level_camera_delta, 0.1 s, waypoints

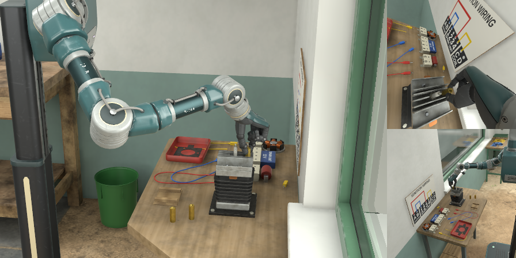R 157 646 1533, 0 100 0, 75 0 67, 1, tips 14 35 124, 18 59 125, 6 44 69, -10 40 61, -21 40 55. Base. Camera 829, 0 36 93, 100 0 0

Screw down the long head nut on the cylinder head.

R500500501500579499499t504515495i501483493m500500497r500501497l500500498 B500500500
